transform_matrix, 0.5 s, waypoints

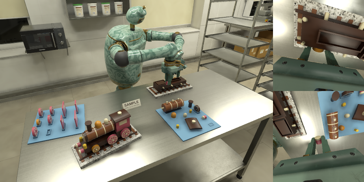R 501 -305 178, 0 0 -100, 76 -65 0, 20. L 480 -5 58, 0 1 -100, -65 -76 0, 47. Base. Camera 748 -1293 719, -37 77 -52, 91 42 -1
right matrix: 0.648 0.762 0.002 0.501 0.762 -0.648 -0.002 -0.305 -0.001 0.003 -1.000 0.178; gripper: 0.020
left matrix: 0.760 -0.650 -0.003 0.480 -0.650 -0.760 0.005 -0.005 -0.006 -0.002 -1.000 0.058; gripper: 0.047
base: 0.000 0.000 0.000

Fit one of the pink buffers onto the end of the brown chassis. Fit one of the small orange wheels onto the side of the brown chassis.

right matrix: 0.649 0.761 0.002 0.526 0.761 -0.649 -0.002 -0.210 0.000 0.003 -1.000 0.157; gripper: 0.016
left matrix: 0.762 -0.648 -0.002 0.495 -0.648 -0.762 0.002 0.029 -0.003 -0.001 -1.000 0.104
